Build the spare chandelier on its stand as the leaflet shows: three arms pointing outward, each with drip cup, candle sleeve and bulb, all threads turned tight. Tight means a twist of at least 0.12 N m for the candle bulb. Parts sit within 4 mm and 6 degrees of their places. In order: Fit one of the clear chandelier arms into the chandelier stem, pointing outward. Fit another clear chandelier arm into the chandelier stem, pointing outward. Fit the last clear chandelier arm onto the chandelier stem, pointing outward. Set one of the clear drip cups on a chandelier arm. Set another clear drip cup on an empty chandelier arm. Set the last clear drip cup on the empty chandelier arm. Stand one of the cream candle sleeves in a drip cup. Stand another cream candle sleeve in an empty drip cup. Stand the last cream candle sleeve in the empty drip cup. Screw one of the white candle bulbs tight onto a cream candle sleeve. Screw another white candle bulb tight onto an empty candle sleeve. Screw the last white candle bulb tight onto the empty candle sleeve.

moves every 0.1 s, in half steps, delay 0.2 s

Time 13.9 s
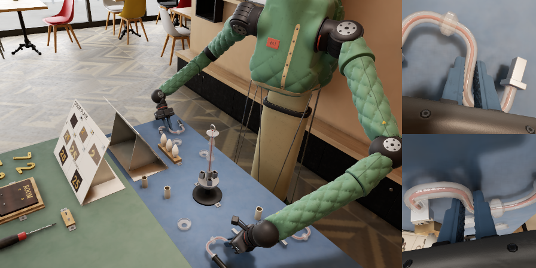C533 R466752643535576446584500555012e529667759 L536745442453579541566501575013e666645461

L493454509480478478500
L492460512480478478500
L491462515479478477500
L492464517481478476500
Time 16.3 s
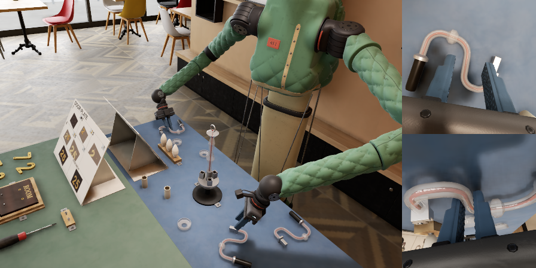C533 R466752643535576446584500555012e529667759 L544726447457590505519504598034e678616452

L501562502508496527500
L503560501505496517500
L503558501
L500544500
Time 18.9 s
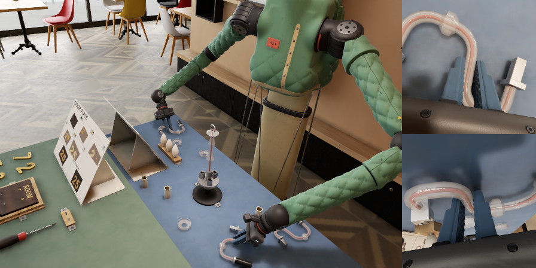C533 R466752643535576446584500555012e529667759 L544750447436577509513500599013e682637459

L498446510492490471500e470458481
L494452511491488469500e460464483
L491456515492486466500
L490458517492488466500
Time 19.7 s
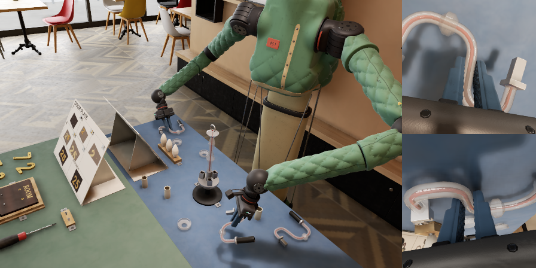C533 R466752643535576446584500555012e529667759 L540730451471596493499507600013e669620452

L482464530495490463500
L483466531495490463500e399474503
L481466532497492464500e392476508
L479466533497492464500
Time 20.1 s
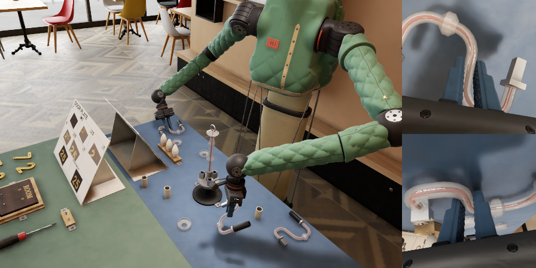C533 R466752643535576446584500555012e529667759 L536722457498599487493513599013e651614451

L481470537497492464500
L481470537499492463500
L481474541499492463500
L481478546500492465500
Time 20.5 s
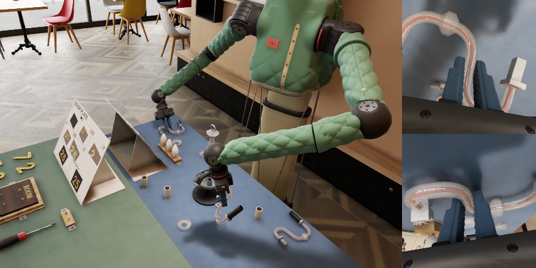C533 R466752643535576446584500555012e529667759 L531716464525596485491518598013e631609453

L484482548502492464500
L487486549504494463500
L487492551504494463500e400508546
L489496550503494466500e397496549
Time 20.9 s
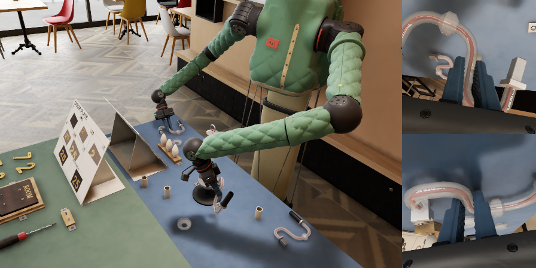C533 R466752643535576446584500555012e529667759 L527711473551585488489520597013e611609459

L489498550504496470500e404496551
L490502548505496476500e424512546
L493508540502498484500
L499512527501500493500
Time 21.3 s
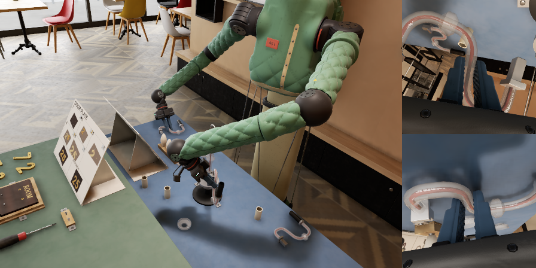C533 R466752643535576446584500555012e529667759 L524711484572569493491520598013e593609468

L500506515501500497500
hold
hold
L503498501
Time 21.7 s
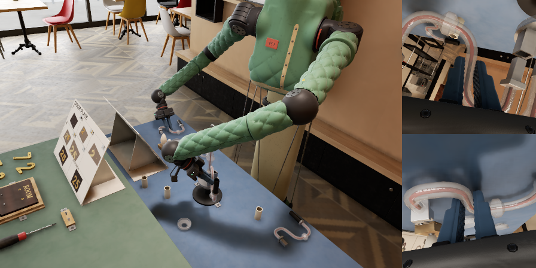C533 R466752643535576446584500555012e529667759 L522713490577563494491519598013e586612472

hold
L503504501
L503510501
L503512501
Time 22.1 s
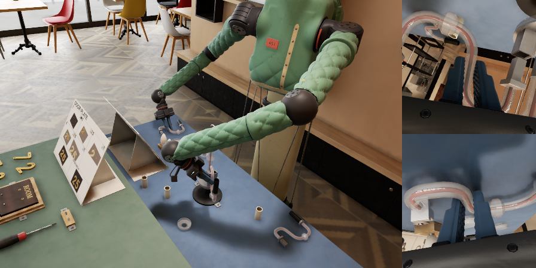C533 R466752643535576446584500555012e529667759 L522714491577563494491519598013e586612473

L502512499
L502518499
L502524499
L503524501
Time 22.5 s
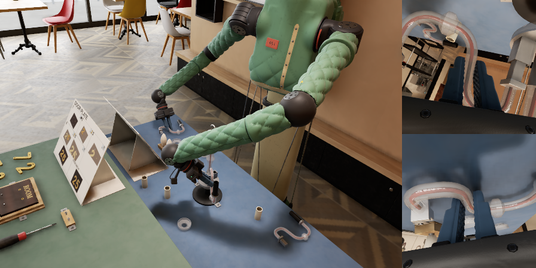C533 R466752643535576446584500555012e529667759 L522717491577563495491519598013e585614473

L503522501
L503512501
hold
hold
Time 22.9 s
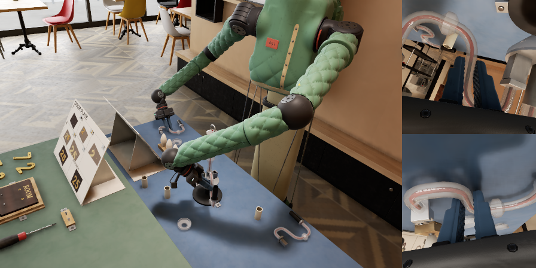C533 R466752643535576446584500555012e529667759 L522723491578563495492519598013e584618475

L504500500498500501518
hold
hold
hold
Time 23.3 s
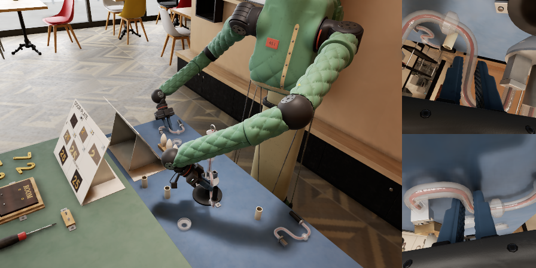C533 R466752643535576446584500555012e529667759 L522723491577563494492519598027e584618475

R503486501 L496490500
R504464500 L481478502
R504442494503494501500 L467464504501498502500
R506422484509484505500 L458454503501496502500
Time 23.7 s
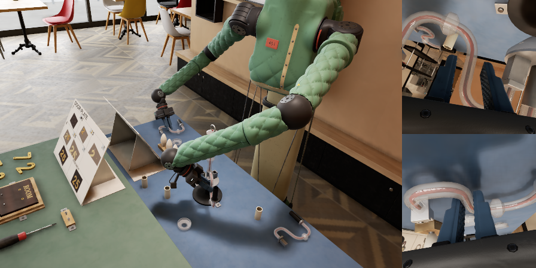C533 R466750643535576446584500555012e529667760 L521722491577563494492519598031e584618476

R511420476514476507500 L465444500500492504500e463456516
R513436470515472509500 L487436495498484510500e489438494
R512448467515468509500 L508432488496476515500e524446470
R513456464516468511500 L531446486496470517500
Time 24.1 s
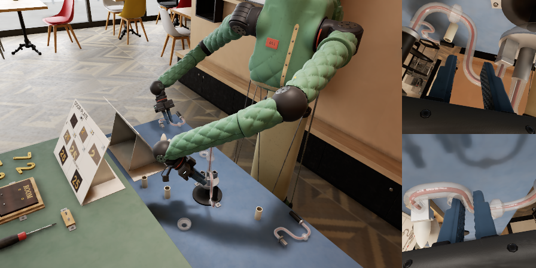C533 R467737640538581454578499563012e521659762 L513714491576564497488519597031e579612478

R514458461516468512500 L544456485495466518500
R513462459515468513500 L551464487495466518500
R513466459515468513500 L551468487495466518500
R510468458513468516500 L553474488492466517500
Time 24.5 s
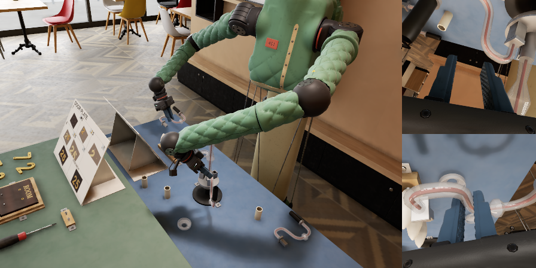C533 R469726630539589477558496581012e501651758 L519701488566574511462520591031e592601467

R509470457512468517500 L555478487491466515500
R509472455511468515500 L555482487491466515500e590500467
R509472455512468517500 L557486486489466516504e594504470
R510472452510470518500e458540429 L561492484489468516500
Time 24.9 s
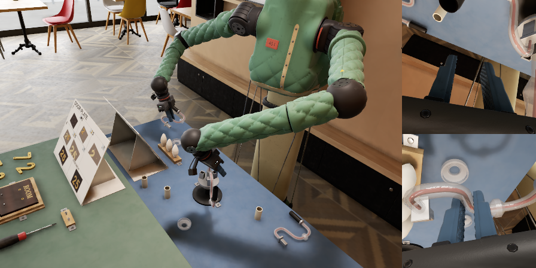C533 R471720621531595495537493593012e481645747 L530696485552583521438519577031e612595457

R511474450508470518500e473558429 L561496484489468514500
R511474450506468519500e472550425 L561500484486468513500
R509476450506468519500 L559506485486468513500
R509478446504470520500 L559510485486468513500
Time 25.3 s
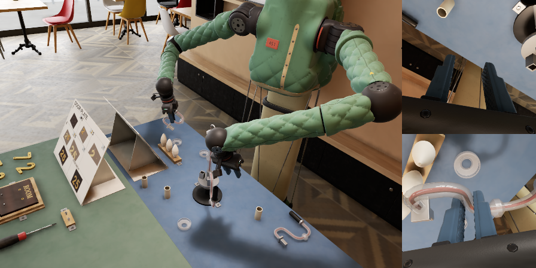C533 R473715610517598508515490598012e470649733 L543695481536590524420517557035e635593450

R509476446502470521500 L558512483485468511500
R509476446502468521500 L558516483484468509500
R510478443503468523500 L560520483482468510500
R509480441501470522500 L557522482482468510500
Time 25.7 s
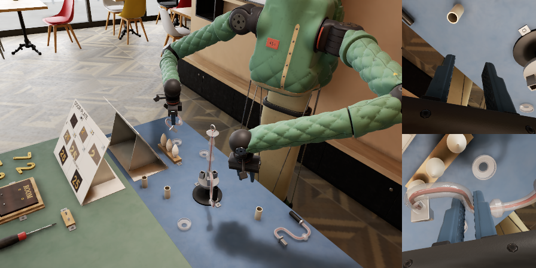C533 R474711598499599513492487599012e465657719 L555698477522595520407515533035e654591448

R509480441499470522500 L558524479482466508500
R512482442498470520500 L558526479483468505500e550506504
R513484440496470521500 L558526479482470504500e544504505
R511484436494468522500 L558526477480468504500e546506506
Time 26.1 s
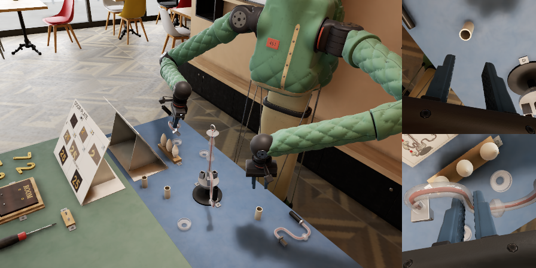C533 R476707586482598512474484595012e462664703 L566703473513598513401512510035e671592448

R512486438494468520500 L556528478479468502500
R514488437491470519500 L557530475480470500500
R514488437489470520500 L558530477480470500500
R515490435489468520500 L557534475478468501500
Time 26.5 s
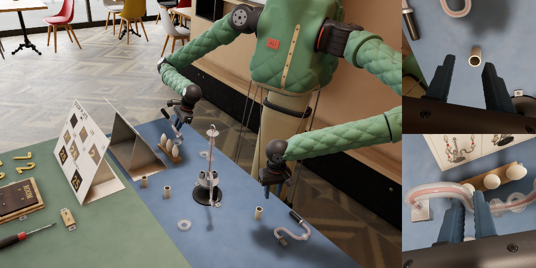C533 R478705572465594502455481587012e460669691 L578710468508600500402508484035e683593450

R516490436488470518500 L553536477480468498500e511518504
R519492433488470516500 L553540477481468495500
R518494436486470517500 L546544480481470495500e504538505
R520496435483468516500 L545554483480468494500e506562508
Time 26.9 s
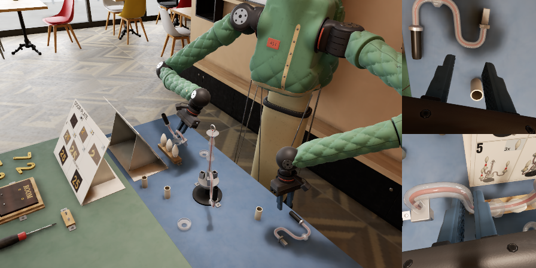C533 R481702556452586483437480575012e459671681 L592719462511598486410504457035e691596452

R522498436482468514500e510518478 L538556483482472493500e496558506
R526502434481468512500 L534564487486478493500e479550502
R527508438481470512500 L519558494489486496500e471538499
R532514438481470511500 L511546500495492498500e477536501
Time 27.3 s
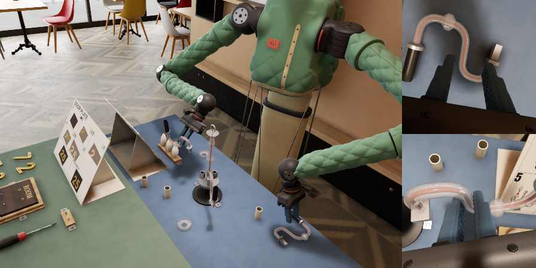C533 R486703540449577461423479560012e460674675 L601732457520595477422501438035e693606453

R537522440480472509500 L503528501e491532504
R539532448484478507500 Le497520503
R539536459488484503500
R529530476 L501496502
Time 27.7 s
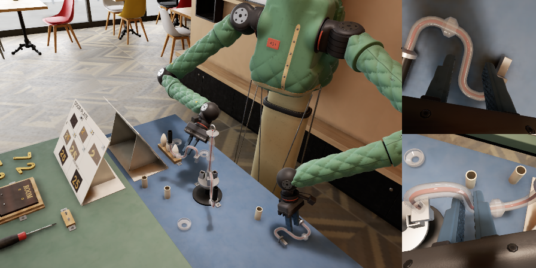C533 R493707526454566441413480545012e462677672 L603741456523594475425500434035e691613454

R516522493498498501500
R506510499
hold
hold
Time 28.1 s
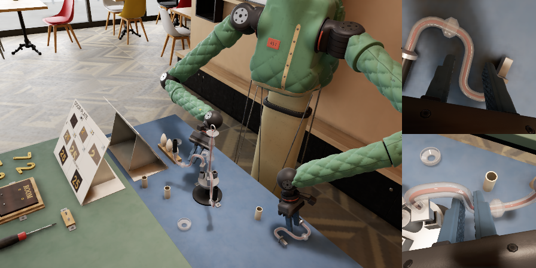C533 R498713521456563436411480541012e466681669 L603741456523594475425500434035e691614455

hold
hold
L499496503
L497496503
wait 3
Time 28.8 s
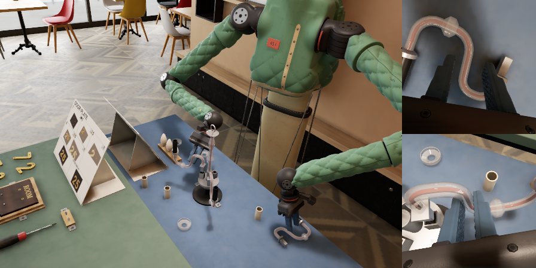C533 R499713521456563436411480541012e466682669 L603741456523594475425500434035e691614454

R498504505 L502512504
R499512507 L500530504
R500514504 L500540504
R499514503499500498500 L502540504
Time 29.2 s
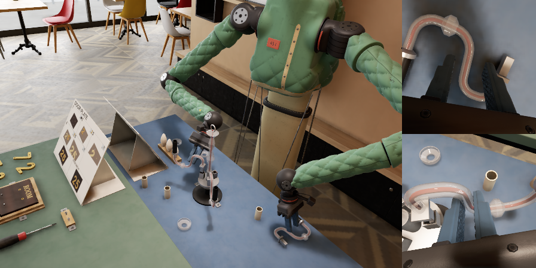C533 R498714521456563436411480541012e466682669 L603743457523594475425500434035e691615455

R499520503 L501534502e476520500
R497528503 L499522503e478514499
R498526505 L499508503e484508498
R500524504
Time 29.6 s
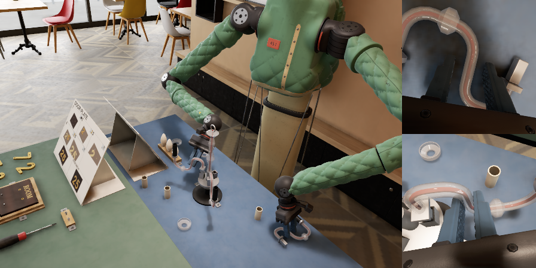C533 R499719521457563436411481541012e467683670 L603752457523594475425500434035e688620455

hold
hold
hold
R498500505 L501498502498500501466
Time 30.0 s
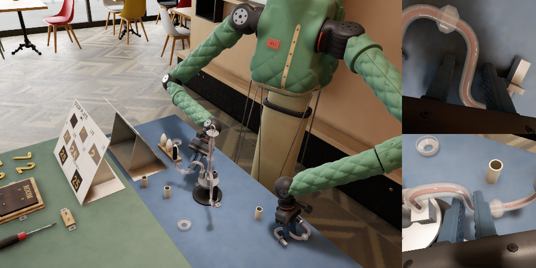C533 R499723521457563436411481541012e469684671 L603752457523594475425500434035e687620455

hold
hold
hold
hold
L499496503
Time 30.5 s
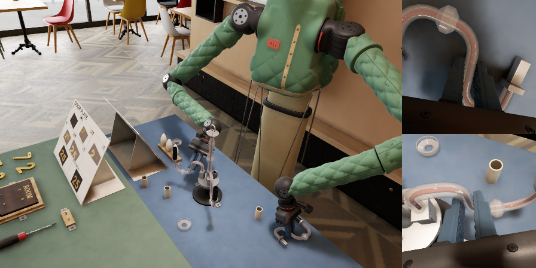C533 R499723521457563436411482542012e469684671 L603753457522594474425499434013e687620455

hold
hold
R497500503501500502518
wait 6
R502496504
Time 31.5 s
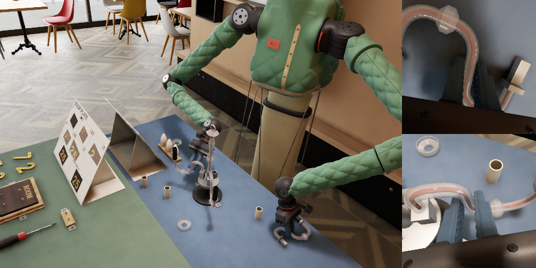C533 R498723521457563436411482541025e469684671 L603753457522594474425500434013e687621455

R507490510 L502484504
R514478522 L500464504
R520466535e491488510 L494442511507498501500
R524460546502500499500 L487424525516494506500
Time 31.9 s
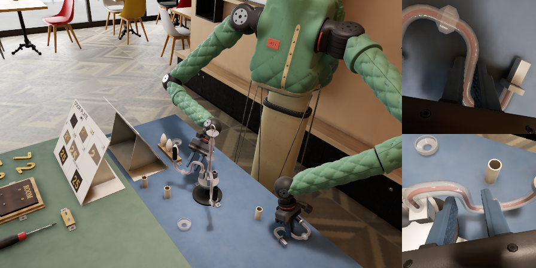C533 R499723522457563436411481541030e469684671 L603752457522594474425499434013e687620455

R520462566507504497500 L478420536524492511500
R509470590516508493500 L474432544530490513500e520474500
R495482603523512488500 L470442550532490514500e511480500
R479494612526514484500 L463446555533490516500
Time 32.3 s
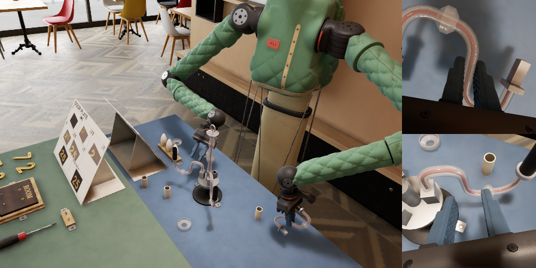C533 R503715532457565438411481542030e467681677 L600737461518597485427503431013e694614455

R469508609525516483540e472448560 L462454558533492516500
R463514610524516481540e469436564 L459454561534492518500
R463518606523516479540e473434562 L460458563532492519500
R462520608523518479524 L459460566532494519500
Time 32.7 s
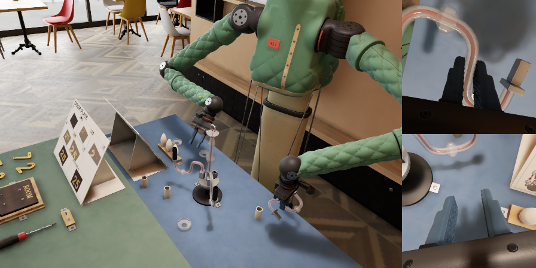C533 R500714555459580455414483547032e462671691 L593726473507599510432512428013e699610456

R461524606523518477500 L456462565530496519500
R460526603522518475500 L454462566531496521500
R460528603522518475500 L453464568534496522500e495520502
R463532599519518474500 L452466565531496521500
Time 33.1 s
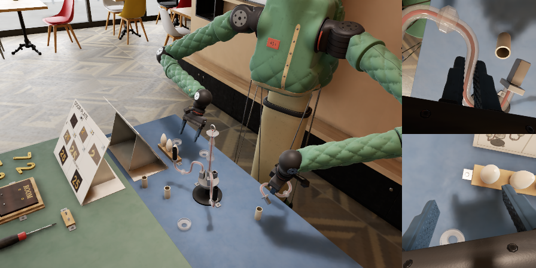C533 R493718575467590472417487554078e457655706 L585718485495595530433519428013e701612457

R463538595517518473500 L449470564529496522500
R467546589517518473500 L447476564530498524500
R473552573515516478500 L444482562531498526500
R480558554510514483500 L439488561531498526500
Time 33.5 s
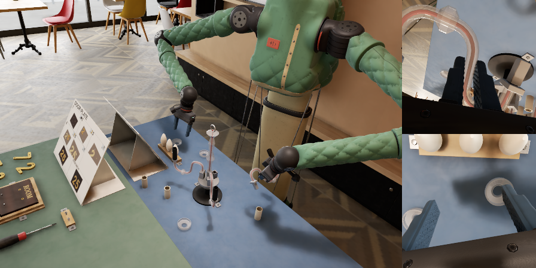C533 R483726600486599491424495565078e453635719 L573710501478582553431525432013e701616458

R490552533506508489500 L440494557529498527500
R497538514502504495500 L438498553525500528500
R502524504 L435502552525500528500
R503506501 L436506548525500528500
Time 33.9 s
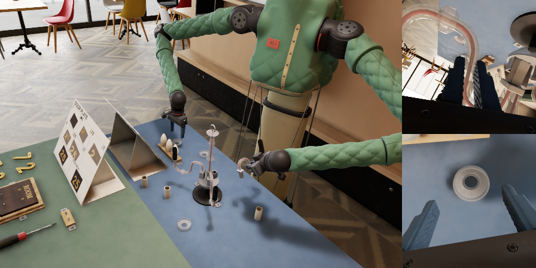C533 R478739612499600500431500572078e453629723 L560708513464563569427526437013e697628460

R503498501 L438512542522500525500
L438518538516500521500
L448518527509500516500
L463518516
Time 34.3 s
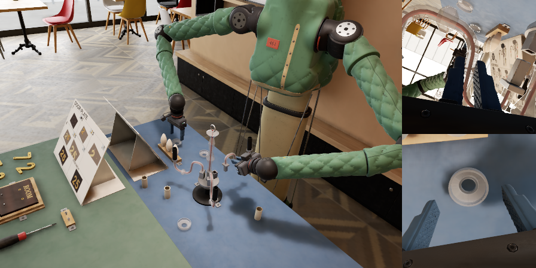C533 R478742613500600500431500573078e453631723 L545709524454541579421522442013e689646465

L481512506503500501500
L496504502
hold
hold
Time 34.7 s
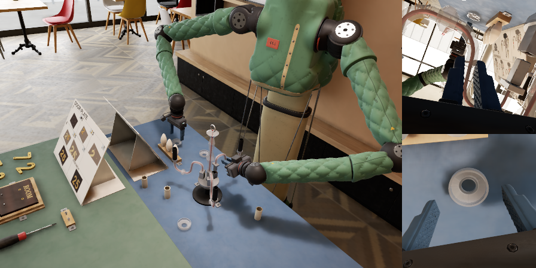C533 R478742613500600500431500573078e453631723 L536713527451534580420519443013e682654468

hold
hold
hold
R504498498 L504498498
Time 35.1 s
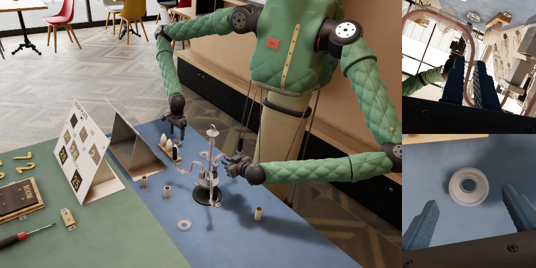C533 R478742613500600500431500573078e453631723 L536714528451534580420519443013e682654468

hold
hold
hold
R503512501 L504504500501500502500
R503528501 L504512500
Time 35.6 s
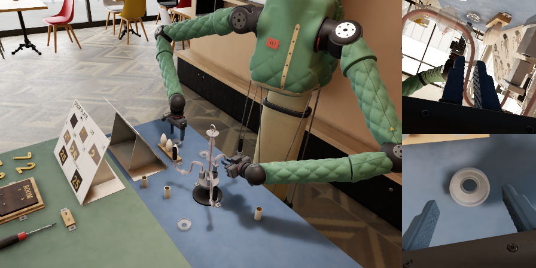C533 R478742613500600500431500573078e454631723 L536714527452534580420519443013e682654468

R503536501 L503514501
R501538502 L502514499
R503532501e503524486 L503520501
R504520500e502518488 L503524501
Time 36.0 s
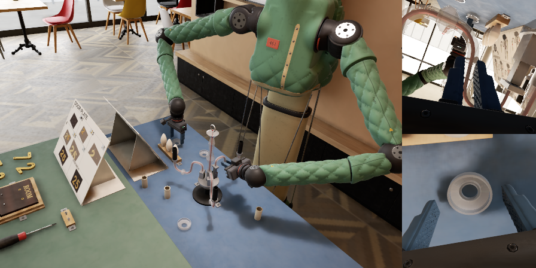C533 R478749613500600500431500572078e455635723 L536716527451533580420518443013e682656469

R501508502 L504524500
L504522500
L503512501
hold
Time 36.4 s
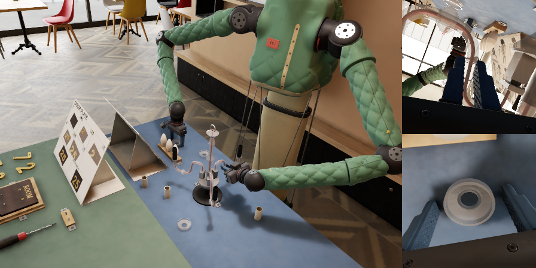C533 R478753613500600500431500573078e455638721 L536722527451533581420519444013e681659470

hold
R502498499500500500460
R502498499500500500460
R503498501500500500460
